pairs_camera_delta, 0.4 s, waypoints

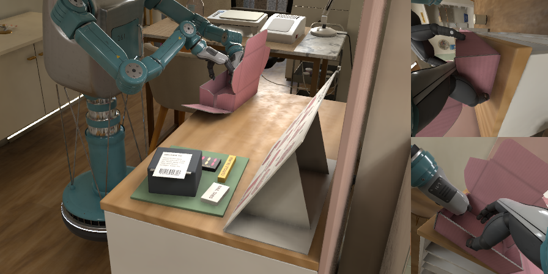R 64 -218 1694, 21 80 57, 88 9 -46, 55, tips 15 12 125, 21 82 125, 4 82 125. L 164 -197 1748, 61 79 -1, 48 -35 81, 7, tips 17 -33 124, 21 -53 125, 4 -55 125. Base. Camera 1486, 1 -88 -47

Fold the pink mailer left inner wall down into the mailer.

R: position x=+4 y=+1 z=-1 rotation rx=-0.1 ry=+0.2 rz=-0.1 grip=-15 thumb thumb_x=+2 thumb_y=+8 thumb_z=+0 index index_x=+0 index_y=+0 index_z=+0 middle middle_x=+0 middle_y=+0 middle_z=+0 | L: position x=-1 y=+12 z=+8 rotation rx=-0.9 ry=+1.3 rz=-1.4 grip=-7 thumb thumb_x=-1 thumb_y=-6 thumb_z=-1 index index_x=+0 index_y=+2 index_z=-1 middle middle_x=-1 middle_y=+1 middle_z=-1 | base forward=+0 left=+0 turn_left=+0.0
